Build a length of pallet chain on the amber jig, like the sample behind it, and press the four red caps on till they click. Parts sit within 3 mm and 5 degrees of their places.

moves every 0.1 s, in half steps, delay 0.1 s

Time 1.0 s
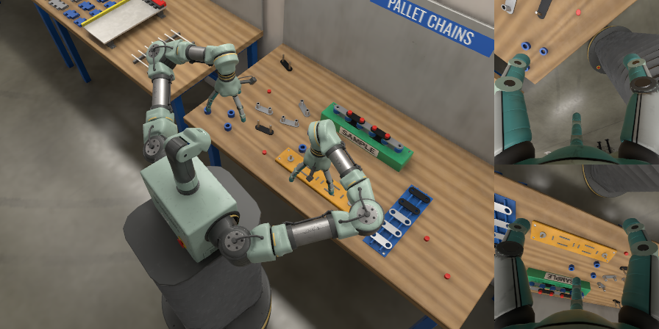C556 R547805444500600500439500580142t500418647i571541647m429541647e571760379 L472787512500600500561500421142t500582647i571459647m429459647e412750540

R499498498 L499498498
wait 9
B500501503
B502503511
B504506523
B505509535
B506513546
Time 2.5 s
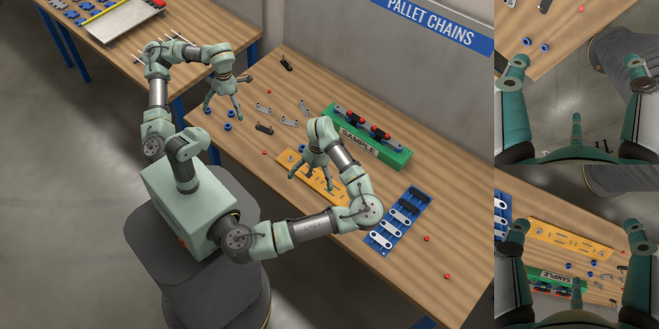C556 R545805449500600500436500577142t500418647i571541647m429541647e572760384 L468787515500600500564500423142t500582647i571459647m429459647e408750540

B508516557
B509518566
B510520573
B511521579
B511523583
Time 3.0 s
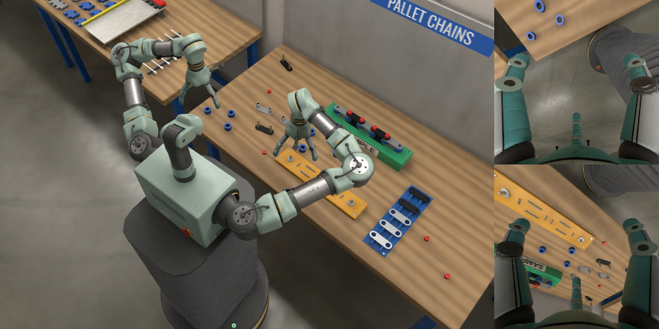C556 R531805480500600500421500562142t500418647i571541647m429541647e571760419 L441787527500600500579500439142t500582647i571459647m429459647e379750539

B511523586
B511524586
B511523585
B511523582
B511521577
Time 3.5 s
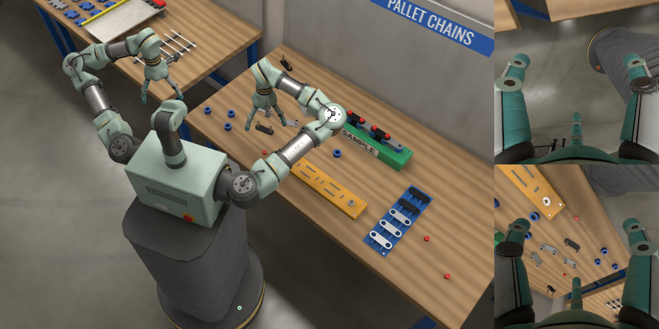C556 R504805512500600500408500539142t500418647i571541647m429541647e557760468 L406788534500600500592500461142t500582647i571459647m429459647e339750528

B510519570
B508517562
B507515553
B506512543
B505508531
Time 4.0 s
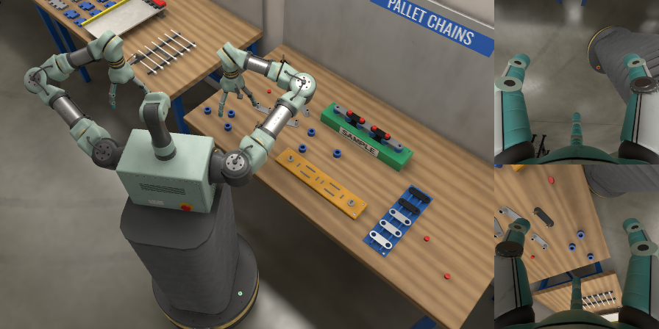C556 R473805535500600500401500515142t500418647i571541647m429541647e537760503 L371788532500600500599500485142t500582647i571459647m429459647e310750511

B503505519
B502502509
B503499509
B507497517
B512496530
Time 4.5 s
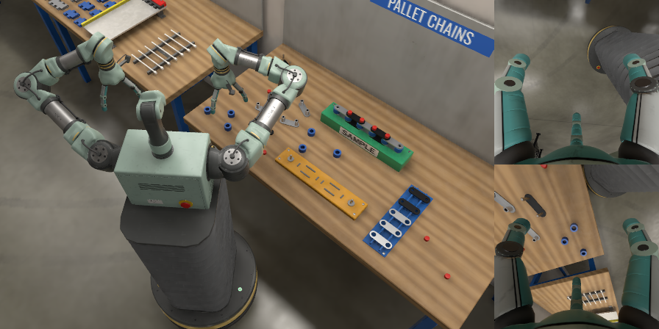C556 R465805539500600500400500509142t500418647i571541647m429541647e530760513 L364787530500600500600500491142t500582647i571459647m429459647e303750505

B518496542
B522495553
B526494563
B529493571
B532493578
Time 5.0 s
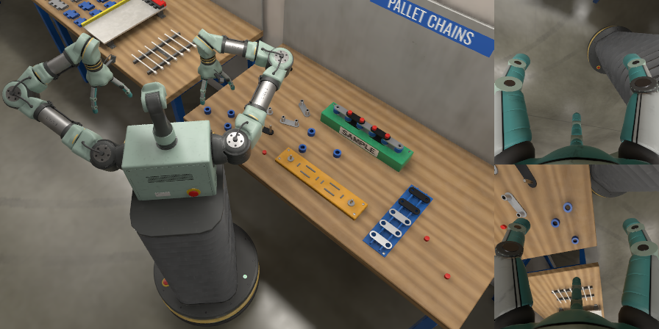C556 R452805553500600500400500494142t500418647i571541647m429541647e519760537 L353788530500600500600500506142t500582647i571459647m429459647e297750495

B534493582
B535492585
B536492586
B536492585
B535493583
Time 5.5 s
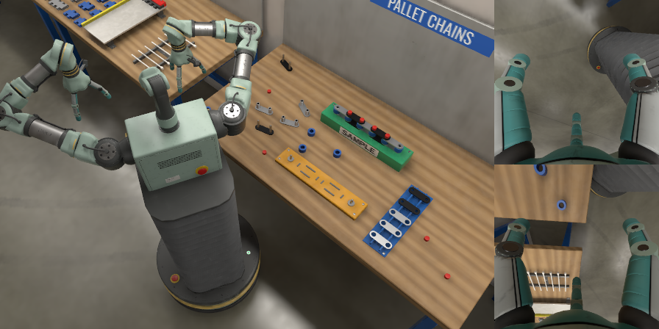C556 R422805573500600500406500467142t500418647i571541647m429541647e491760576 L334787523500600500594500534142t500582647i571459647m429459647e289750473

B532493578
B530494572
B526494564
B523495555
B518495544
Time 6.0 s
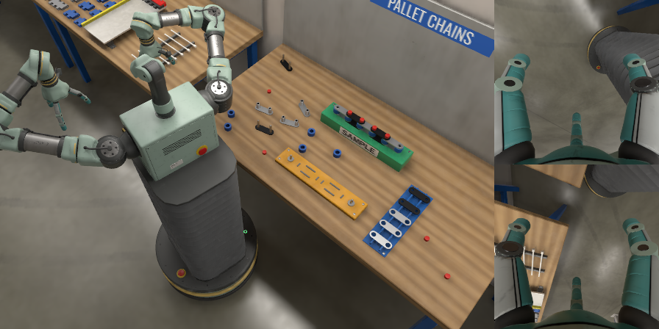C556 R387805583500600500419500442142t500418647i571541647m429541647e455760604 L316788511500600500581500559142t500582647i571459647m429459647e287750452

B514496533
B508497521
hold
hold
L505496497
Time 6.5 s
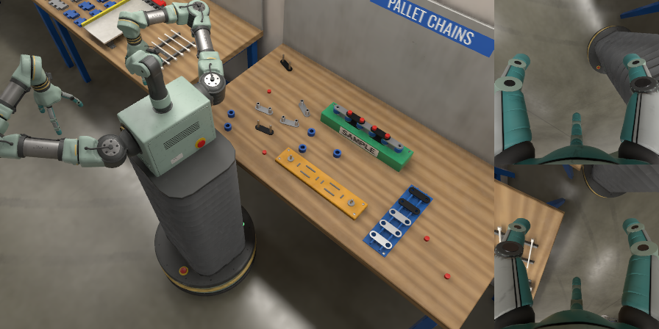C556 R377805585500600500424500435142t500418647i571541647m429541647e440760612 L312788506500600500576500565142t500582647i571459647m429459647e288750444

hold
hold
R503498503t500501500i499500500m501500500
R513492504t500509500i492496500m508496500
R531486509t500512500i490494500m510494500
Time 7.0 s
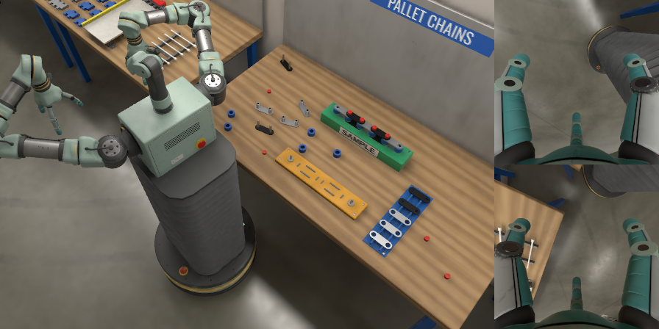C556 R377805585500600500424500435142t500419647i570541647m430541647e440760612 L312787506500600500576500565142t500582647i571459647m429459647e288750444

R560488522500502500500t500511500i491494500m509494500
R590496535500504500500t500508499i491495499m509495499
R615506548500506500500t500506500i491495500m509495500
R624514553500506500500t500505500i491495500m509495500
R628520554500506500500t500506500i490494500m510494500
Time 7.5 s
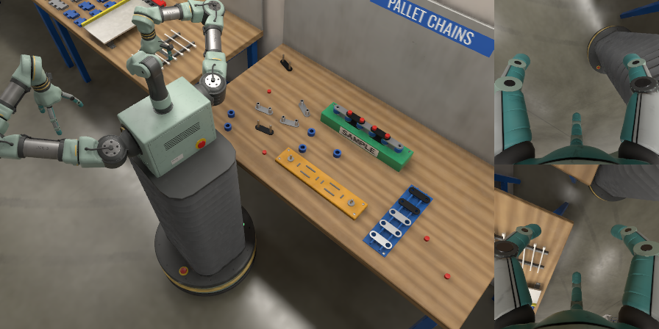C556 R393804591500600500422500437112t500434647i555532647m445532647e455760614 L312787506500600500576500565142t500582647i571459647m429459647e288750444

R627522552500506500500t500507500i490494500m510494500
R627524552500506500500t500508500i490494500m510494500
R625526551t500508500i490494499m510494499
R625528551501504498500t500508500i490494495m510494495
R625528551501506498500t500508500i490494491m510494491
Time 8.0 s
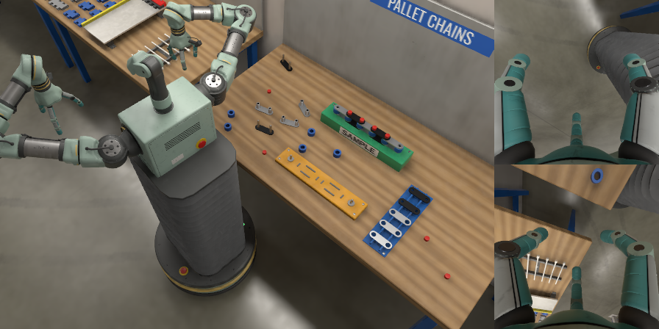C556 R420810604499600499420499440083t500445647i541523646m459523646e486765610 L313787506500600500576500565142t500582647i571459647m429459647e288750444

R625528551t500508500i489493487m511493487
R625530551501506498500t500511496i491495490m509495490
R623530551501506498500t500512492i496498494m504498494
R623532551t500512489i497499498m503499498
R623532551502506501500t500512489
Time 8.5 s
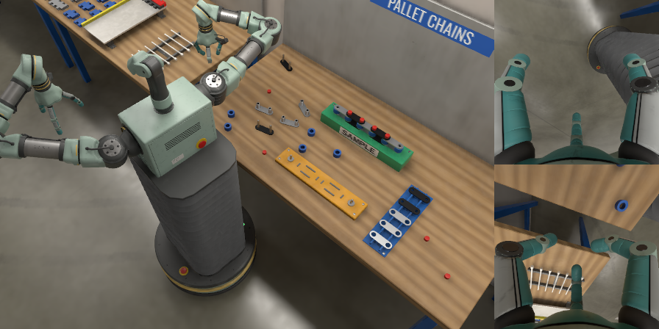C556 R447817615500600499417499444052t500461641i527516633m473516633e512772598 L313787506500600500576500565142t500582647i571459647m429459647e288750444

R623534551t500510497i493496497m507496497
R623532551502506499500t500498503i499499500m501499500
R621534550501506498500t500498500
R621534550501506498500t500500496
R621536550500506500500t500503496i498499499m502499499e528514460
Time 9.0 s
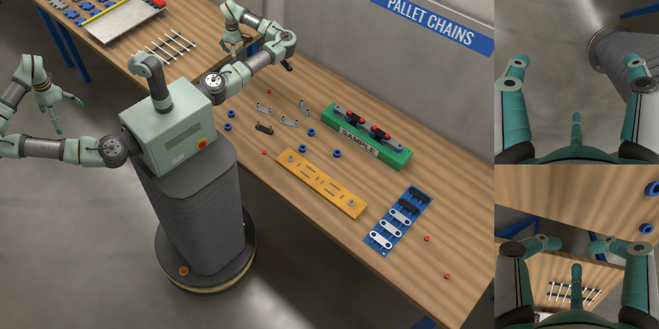C556 R474825627500600499415499447044t500467636i524514632m476514632e527777584 L313787506500600500576500565142t500582647i571459647m429459647e288750444

R621536550t500507497i491495495m509495495e522512467
R621536550502506499500t500499500i499499500m501499500e516514475
R621536548t500500499i503502501m497502501
R621538548502506499500
R619540548
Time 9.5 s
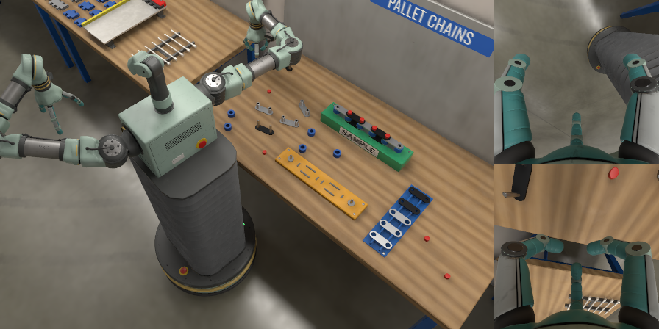C556 R498833638499600499413499450037t500470633i522512631m478512631e532779577 L313787507500600500576500565142t500582647i571459647m429459647e288750444

R617542549501506498500i502501501m498501501
R617544549502506499500
R615546548502506499500
R608546544502504499500
R593546538501504498500
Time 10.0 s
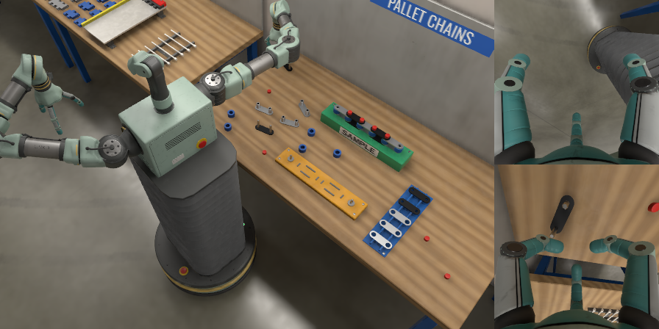C556 R527844650499600499411499454043t500470632i526515633m474515633e530779579 L313787507500600500576500565142t500582647i571459647m429459647e288750444

R565540527
R539530518502502499500
R517514507 L499498496
R506504500
hold
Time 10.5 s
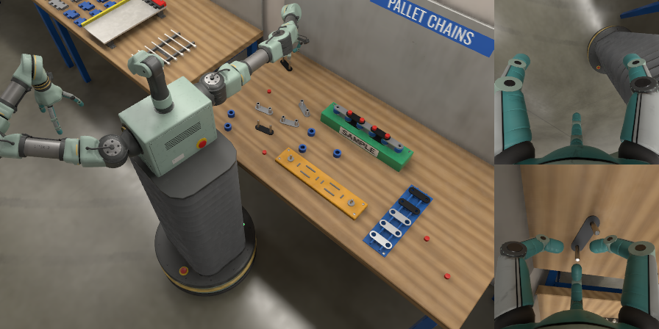C556 R538852656500600500411500455043t500470632i526515633m474515633e523779588 L313787507500600500576500565142t500582647i571459647m429459647e288750444

hold
hold
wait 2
R499494498
R497492495
hold
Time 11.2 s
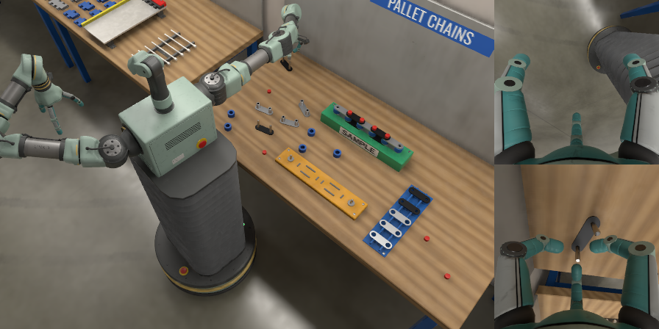C556 R538852656500600500411500455043t500470632i526515633m474515633e523779588 L313787507500600500576500565142t500582647i571459647m429459647e288750444

hold
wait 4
R494494500 L495504488
R486492504 L489514480
R473492513500498500500 L480538463
R466494517500496500500 L472560452
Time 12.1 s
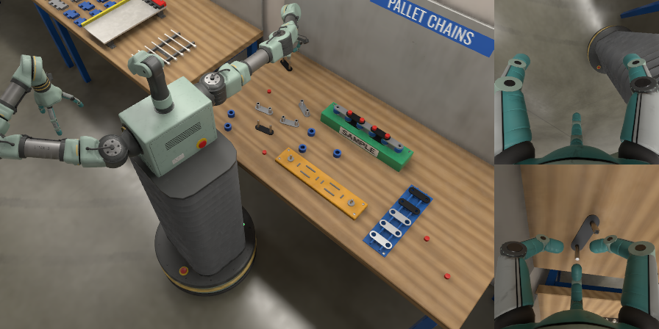C556 R538851656500600500411500455043t500470632i526515633m474515633e523779588 L312788505500600500576500565142t500582647i571459647m429459647e288751443

R468498518 L466580440
R476498512500496500500 L462590437
R488498505 L463598435
L466596438
L473586448
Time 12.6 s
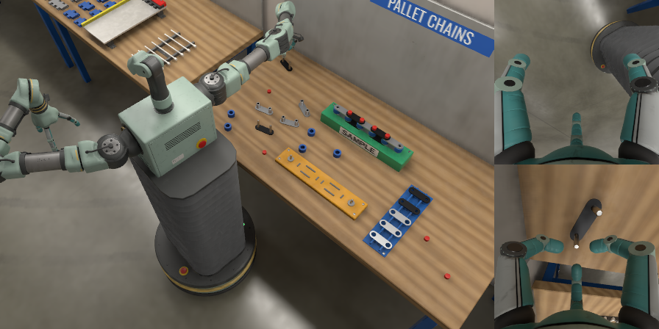C556 R532851659500600500412500453043t500470632i526515633m474515633e520779591 L305805494500600500576500565142t500582647i571459647m429459647e289763427

L478572460
L486550475
L492530485
L498512493
hold
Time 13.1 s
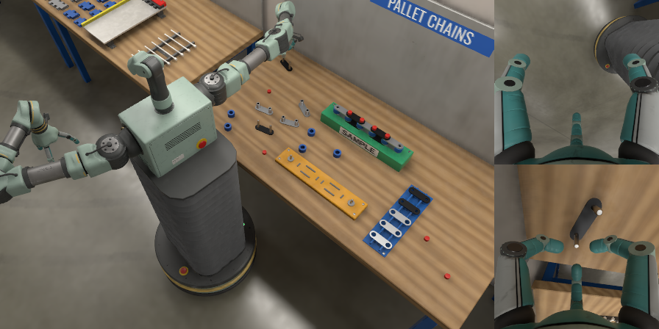C556 R532851659500600500412500453043t500470632i526515633m474515633e519779591 L301820486500600500576500565142t500582647i571459647m429459647e291771417

hold
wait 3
R501496496 L499496496
hold
hold
hold
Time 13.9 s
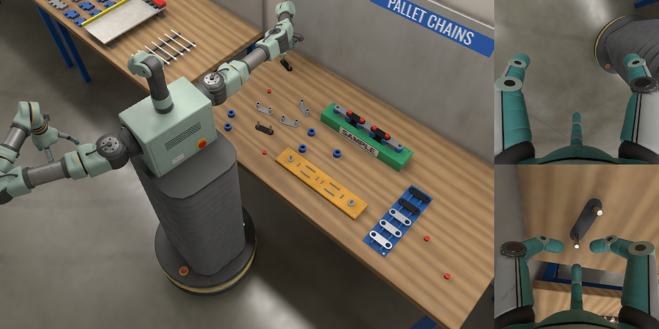C556 R532851659500600500412500453043t500470632i526515633m474515633e519779591 L301820486500600500576500565142t500582647i571459647m429459647e292771416

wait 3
R499506498t500506501i496497500m504497500
R499516498
R501532498t500505500i495498500m504497500
R501540498t500504500i495498500m505498500
R501538498i495498500m505498500
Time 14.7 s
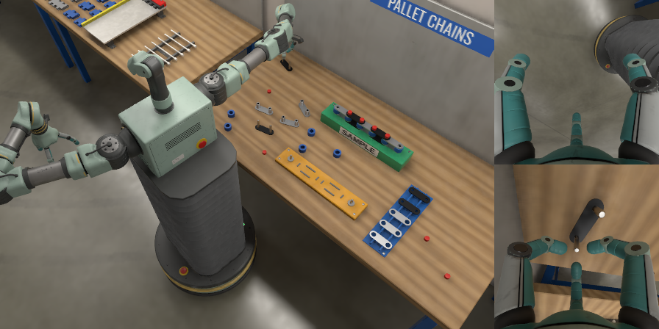C556 R532855659500600500412500453033t500476633i522512633m478512633e519780592 L301820486500600500576500565142t500582647i571459647m429459647e292771416

R499530498t500503500i496497500m505498500
R501516498t500503500i496497500m505497500
Rt500503500i496497500m504497500
Rt500504500i495497500m504497500
Rt500504500i495498500m505497500
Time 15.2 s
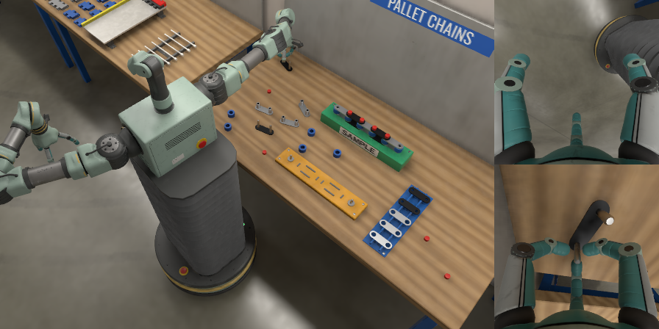C556 R532861660500600500412500453022t500480633i516509633m484509633e516782594 L301820486500600500576500565142t500582647i571459647m429459647e292771416

Rt500504500i495498500m505498500
Rt500504500i495497500m505498500
Rt500505500i495497500m505497500
R499494496t500505500i500500499m502498500
R497484495t500505499m500500499
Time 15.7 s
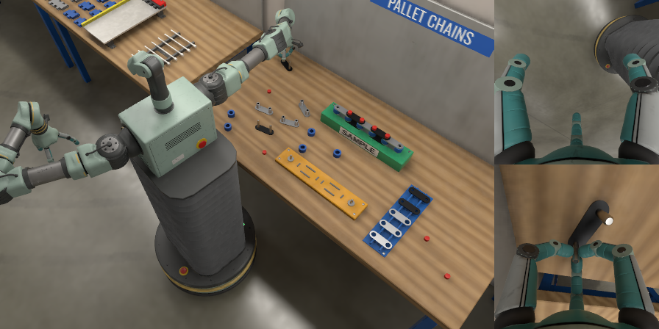C556 R532861660500600500412500453008t500486633i510506633m490506633e516782594 L301820486500600500576500565142t500582647i571459647m429459647e292771416

R494470492500498500500t500505495i492495493m508495493
R483450480500486500500t500509491i484490487m516491486
R471434464500474500500t500508492i482490486
R458424452500462500500t500510493m516493488
R452420444500458500500t500511492i482490485m518492486e553500439
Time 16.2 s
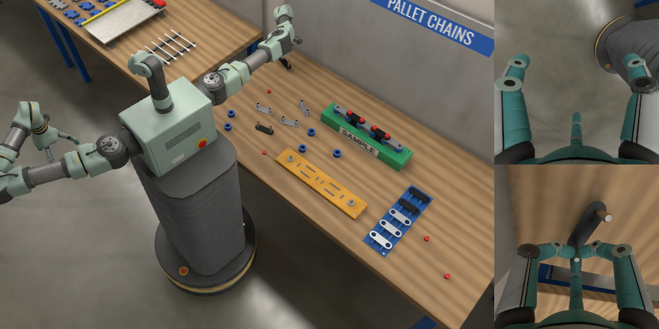C556 R529853656500600500417500444005t500489631i509505632m491504632e522779589 L301820486500600500576500565142t500582647i571459647m429459647e292771416

R448422443500456500500t500513490i480489483m520491483e544506444
R448426443500454500500i480489482e535508452
R448432443500454500500m520491482
R448438443498454499500
R452448444498458501500
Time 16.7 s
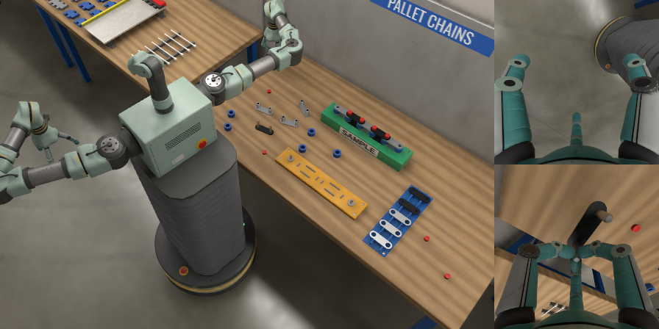C556 R518837644500600501440501420005t500489632i509505632m491504632e533780576 L301820486500600500576500565142t500582647i571459647m429459647e292771417

R456456452498462501500
R467472463499472502500
R478488475500480500500
R489498486m521492482
hold
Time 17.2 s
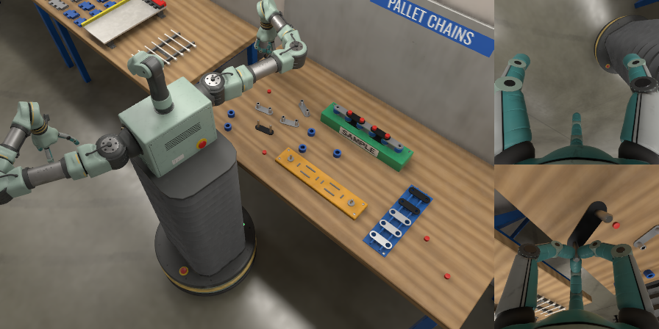C556 R510831636500600501461501408005t500489632i509505632m491504632e536779571 L301821486500600500576500565142t500582647i571459647m429459647e292771417

hold
hold
R501496498498500499500
B499501493
B497504480
B495507464
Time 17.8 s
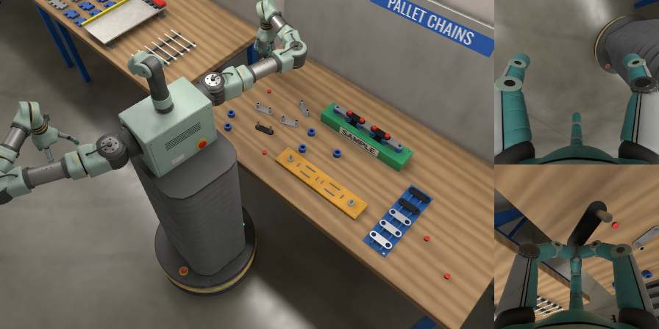C556 R510831635500600500461500408005t500489632i509505632m491504632e536779570 L301821486500600500576500565142t500582647i571459647m429459647e291771417

R500494494 B494509450
R500492492502500501500i479489482m521493482 B493511438
R499494496 B491513429
B490514423
B490514420
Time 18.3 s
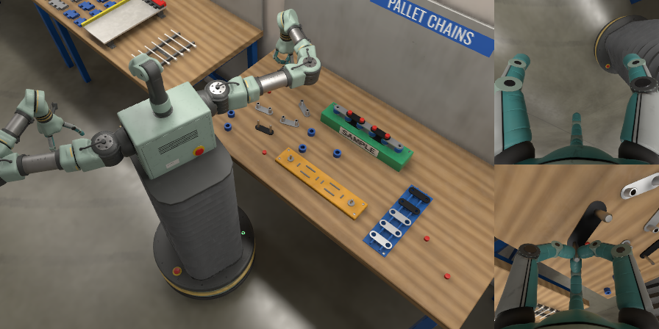C556 R535831612500600500445500416005t500489632i509505632m491504632e549779543 L302820502500600500586500550142t500582647i571459647m429459647e280771436

B491514420
B491514424
B492513431
B493511442
B495508454
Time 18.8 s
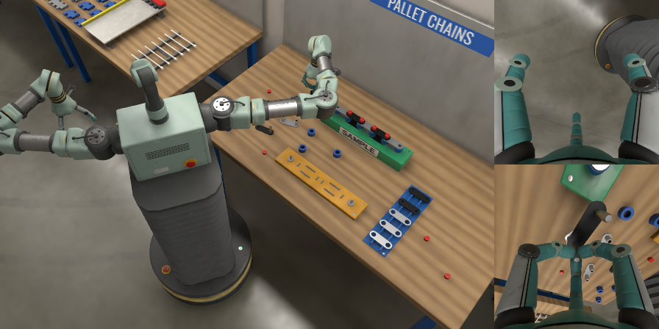C556 R560831574500600500427500432005t500489632i509505632m491504632e558779500 L308820524500600500596500528142t500582647i571459647m429459647e271771467

Ri479489481m522494482 B496505469
B498502484
L501498498 B499500490
B499499483
B498499468
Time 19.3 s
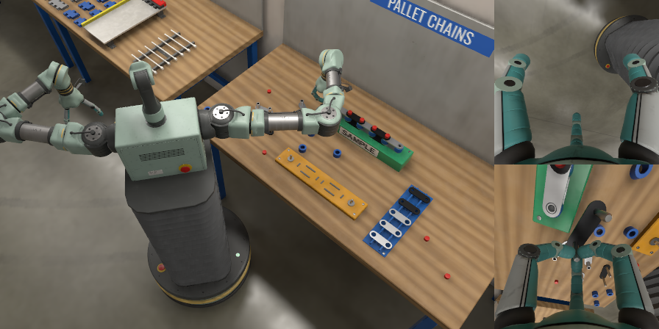C556 R569831553500600500419500441005t500489632i509505632m492505632e559779484 L313821533500600500599500516142t500582647i571459647m429459647e270771480

B498498453
B497497440
B496497430
B496497424
B496497421
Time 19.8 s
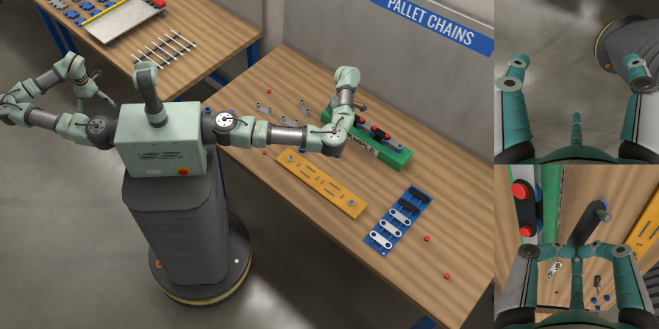C556 R583831525500600500410500456005t500489632i509505632m492505632e561779458 L327821549500600500600500499142t500582647i571459647m429459647e275771502

B496497421
B496497424
B497497432
B497497442
B498498455
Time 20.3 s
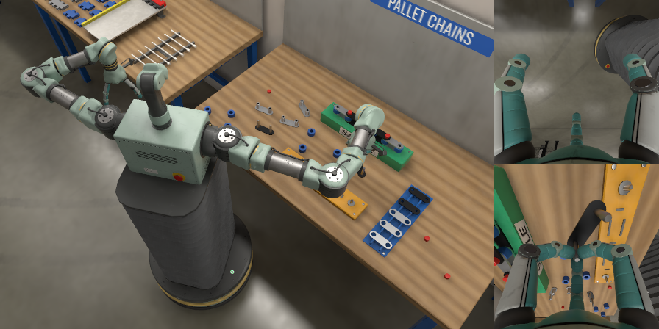C556 R594831477500600500402500481005t500489632i509505632m492505632e555779419 L353820567500600500596500473142t500582647i571459647m429459647e291771536

B498499470
B499499486
Rt500513491i478490481m521492482
hold
hold
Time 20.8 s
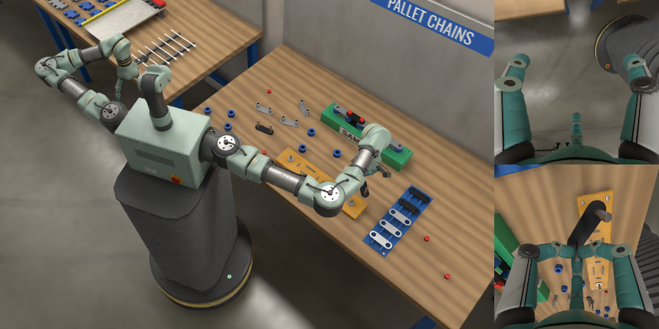C556 R595831460500600500401500490005t500489632i509505632m492505632e551779405 L364821572500600500593500464142t500582647i571459647m429459647e299771547

hold
hold
R496486499
R492478500500496500500
R480480505499488498500
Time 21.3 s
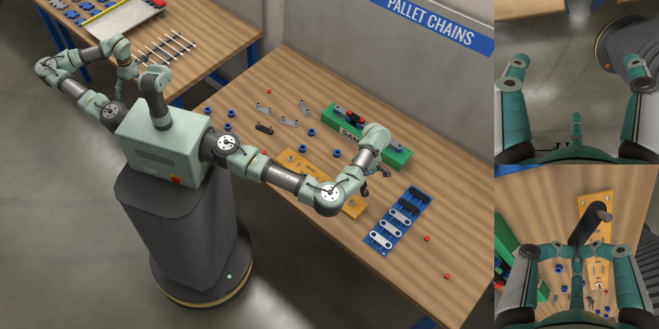C556 R595830460500600500401500490005t500489632i509505632m492506632e551779406 L364820572500600500593500464142t500582647i571459647m429459647e299771546

R466494509495478496500
R452510513493470494500
R444522515493462494500i478489479
R437530517493458494500
R434536518493458494500
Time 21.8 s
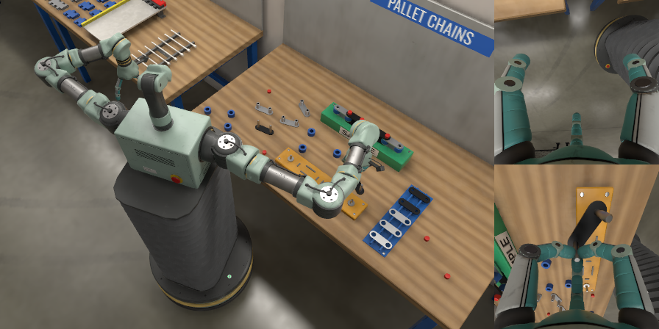C556 R587832462504600497405503470005t500489632i509505632m492506632e550778404 L364821572500600500593500464142t500582647i571459647m429459647e299771546

R434540518494458492500e493510494
R437542517494458492500
R437542517496458493500
R437544517496458493500
R441546516498462493500
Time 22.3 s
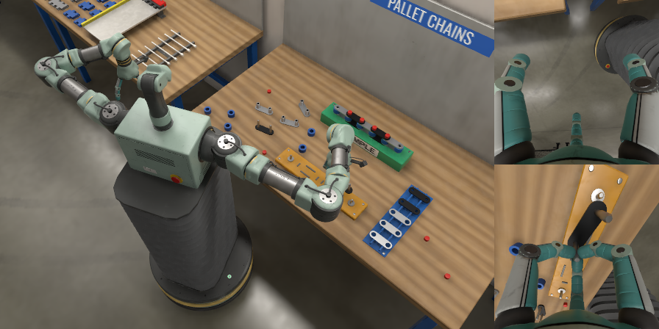C556 R574841466511599495419506441005t500489632i509505632m492506632e549779402 L364821572500600500593500464142t500582647i571459647m429459647e299771546

R449544512498466493500
R462538510500476494500
R476528505499484496500
R487516502
hold
